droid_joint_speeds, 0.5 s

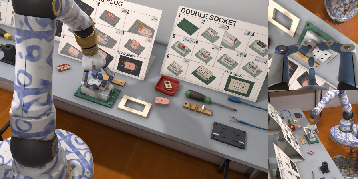R joints -42 21 -7 115 -16 48 -71, 417 185 59, 11 -22 -97, -44 86 -25, 35, tips 0 -20 129, 26 9 131, -26 9 132. Torso joints 464. Base. Camera -63 -413 798, 53 47 -70, 72 -69 9

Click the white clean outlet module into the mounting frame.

[0.00, 0.02, 0.00, 0.01, -0.01, -0.03, 0.01, 0.86, 0.000, 0.000, 0.000, 0.000, 0.000, 0.000, 0.000, 0.000, 0.000, 0.000, 0.000, 0.000, 0.000]
